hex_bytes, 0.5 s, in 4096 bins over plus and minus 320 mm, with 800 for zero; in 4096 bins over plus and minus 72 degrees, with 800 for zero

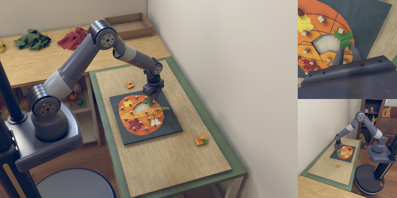R 21 1060 1151, 0 100 0, 71 0 71, 27. Base. Camera 1915, 0 67 74, 100 0 0

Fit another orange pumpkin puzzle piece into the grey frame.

9C083D78C8007FD904C17800800800
